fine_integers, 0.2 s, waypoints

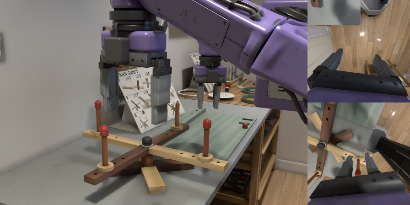R 298 -30 238, 0 1 -100, -87 -49 -1, 39. L 261 500 354, 0 0 -100, -98 21 0, 94. Base. Camera 7 935 490, 43 -87 -24, -89 -45 0
29803,-2958,23802,-27068,15739,9,3882,26057,49994,35390,-19713,24418,20,9400,0,0,0

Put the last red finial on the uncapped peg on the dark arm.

31669,-10319,22194,-25130,18886,5,3882,26027,49999,35339,-19648,24491,20,9400,-20,-1,1
